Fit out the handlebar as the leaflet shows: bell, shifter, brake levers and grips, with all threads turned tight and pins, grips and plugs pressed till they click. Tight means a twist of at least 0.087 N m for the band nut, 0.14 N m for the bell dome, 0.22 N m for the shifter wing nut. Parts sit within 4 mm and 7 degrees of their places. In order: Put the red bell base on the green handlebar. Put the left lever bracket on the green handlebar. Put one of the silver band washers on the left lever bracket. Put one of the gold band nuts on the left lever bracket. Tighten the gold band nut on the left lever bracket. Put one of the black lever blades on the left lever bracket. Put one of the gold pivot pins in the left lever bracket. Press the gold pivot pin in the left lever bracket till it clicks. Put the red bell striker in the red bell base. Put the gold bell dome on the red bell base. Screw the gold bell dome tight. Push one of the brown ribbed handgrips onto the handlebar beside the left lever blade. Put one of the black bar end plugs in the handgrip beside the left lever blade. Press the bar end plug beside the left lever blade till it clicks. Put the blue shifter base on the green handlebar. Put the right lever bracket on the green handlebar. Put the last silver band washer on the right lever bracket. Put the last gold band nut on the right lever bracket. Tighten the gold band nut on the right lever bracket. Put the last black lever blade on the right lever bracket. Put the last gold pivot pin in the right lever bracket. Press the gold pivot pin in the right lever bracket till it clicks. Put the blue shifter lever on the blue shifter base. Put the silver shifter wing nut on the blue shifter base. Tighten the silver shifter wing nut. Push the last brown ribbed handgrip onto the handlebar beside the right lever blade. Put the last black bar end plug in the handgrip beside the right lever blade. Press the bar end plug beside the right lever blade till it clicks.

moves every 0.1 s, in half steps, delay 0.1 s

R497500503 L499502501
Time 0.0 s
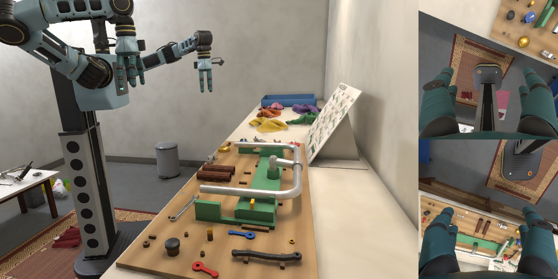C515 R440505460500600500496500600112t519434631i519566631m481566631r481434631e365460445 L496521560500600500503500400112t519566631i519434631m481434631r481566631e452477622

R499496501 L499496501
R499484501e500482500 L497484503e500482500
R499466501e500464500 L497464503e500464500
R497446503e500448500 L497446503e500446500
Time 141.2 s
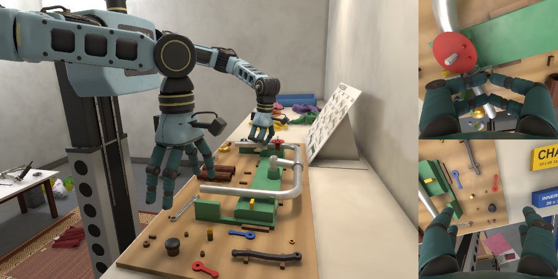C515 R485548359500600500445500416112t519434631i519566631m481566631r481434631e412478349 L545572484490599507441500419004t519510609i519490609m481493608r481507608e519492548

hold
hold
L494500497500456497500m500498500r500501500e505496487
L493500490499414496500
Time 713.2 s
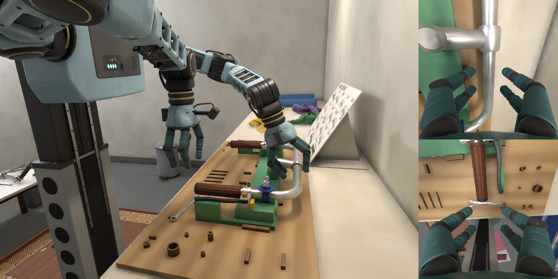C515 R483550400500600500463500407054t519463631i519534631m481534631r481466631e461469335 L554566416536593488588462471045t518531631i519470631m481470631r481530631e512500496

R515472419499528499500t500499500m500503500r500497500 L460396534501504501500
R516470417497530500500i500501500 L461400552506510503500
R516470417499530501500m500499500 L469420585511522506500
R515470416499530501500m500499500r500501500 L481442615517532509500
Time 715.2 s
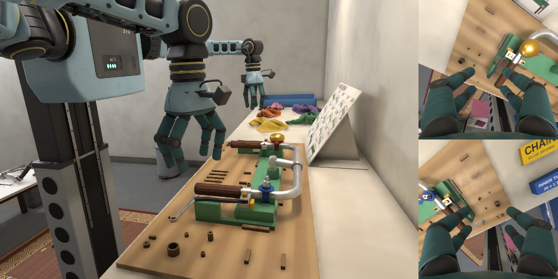C515 R491536361500600500426500433061t519462631i519538631m481539631r481461631e432465318 L544536514501600499515499401045t518531631i519470631m481470631r481530631e479476556

hold
hold
L498502504
hold
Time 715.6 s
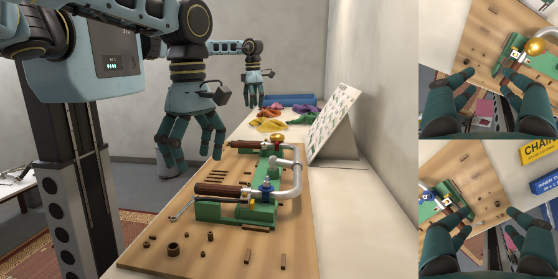C515 R491536361500600500426500433061t519462631i519538631m481539631r481461631e432465318 L545536517500600500512500401045t518531631i519470631m481470631r481530631e478476557

hold
hold
hold
hold
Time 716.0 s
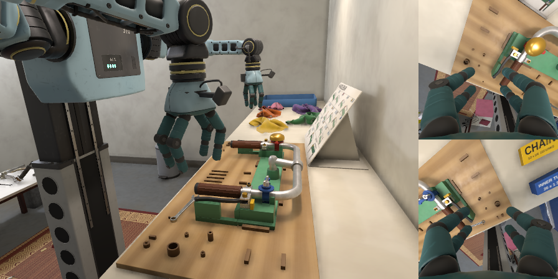C515 R491536361500600500426500433061t519462631i519538631m481539631r481461631e432465318 L544536517500600500512500401045t518531631i519470631m481470631r481530631e478476557

hold
hold
hold
hold
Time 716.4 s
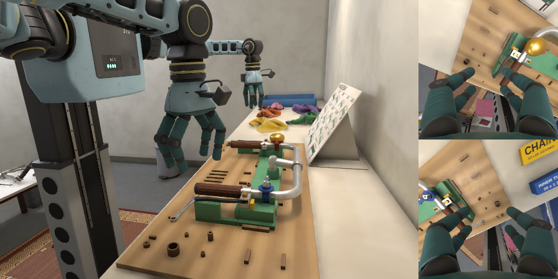C515 R491536361500600500426500433061t519462631i519538631m481539631r481461631e432465318 L544536517500600500512500401045t518531631i519470631m481470631r481530631e478476557

done
